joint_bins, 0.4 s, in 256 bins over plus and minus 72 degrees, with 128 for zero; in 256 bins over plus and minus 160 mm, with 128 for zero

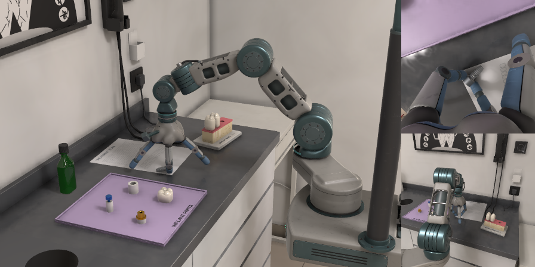R joints 56 -63 34 86 0 61 73, 591 -90 20, 0 0 -100, 39 -92 0, 18, tips 0 -17 157, 116 0 144, 0 20 157, -119 0 142. Torso joints 586. Camera -52 1443 837, 30 -87 -39, -95 -33 -1

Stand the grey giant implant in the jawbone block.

128 128 127 128 128 129 128 5 128 128 128 128 128 128 128 128 128 128 128 128 128
